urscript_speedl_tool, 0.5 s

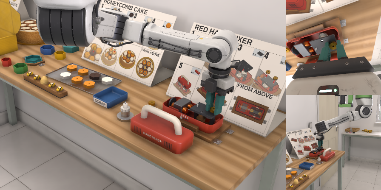R 253 633 1084, 0 100 0, 69 0 -73, 24. Base. Camera 722, 2 48 88, 100 -3 0

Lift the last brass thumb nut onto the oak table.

speedl(in_tool([-0.001, -0.001, -0.001, -0.01, 0.00, -2.04]), a=5)
rq_move(255)
set_base([0.000, 0.000, 0.000])
